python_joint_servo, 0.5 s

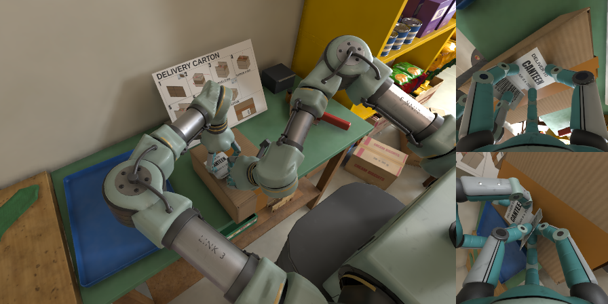R joints 112 -8 -109 115 -146 101 95, 456 101 135, 66 1 -75, -75 -1 -66, 0, tips 0 -8 146, 4 3 144, -6 3 144. L joints 101 26 -98 93 -113 104 34, 518 107 129, 0 0 -100, 100 2 0, 50, tips 0 33 146, 29 -16 146, -29 -16 146. Torso joints 271. Base. Camera 125 335 733, 52 -35 -78, -57 -82 -2
right.servo_j([1.953, -0.139, -1.910, 1.999, -2.554, 1.755, 1.666])
right.gripper.move(0.000)
right.move_thumb(0.000, -0.008, 0.146)
right.move_index(0.004, 0.003, 0.144)
right.move_middle(-0.006, 0.003, 0.144)
left.servo_j([1.769, 0.450, -1.712, 1.622, -1.966, 1.820, 0.599])
left.gripper.move(0.050)
left.move_thumb(0.000, 0.033, 0.146)
left.move_index(0.029, -0.016, 0.146)
left.move_middle(-0.029, -0.016, 0.146)
torso.move(0.271)
base.move(0.000, 0.000, 0.000)

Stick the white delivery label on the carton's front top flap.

right.servo_j([1.952, -0.139, -1.912, 1.998, -2.555, 1.754, 1.665])
right.gripper.move(0.009)
right.move_thumb(0.000, 0.007, 0.135)
right.move_index(-0.011, -0.009, 0.129)
right.move_middle(0.009, -0.008, 0.129)
left.servo_j([1.749, 0.455, -1.714, 1.631, -1.976, 1.800, 0.611])
left.gripper.move(0.051)
left.move_thumb(0.000, 0.033, 0.147)
left.move_index(0.027, -0.019, 0.148)
left.move_middle(-0.028, -0.019, 0.147)
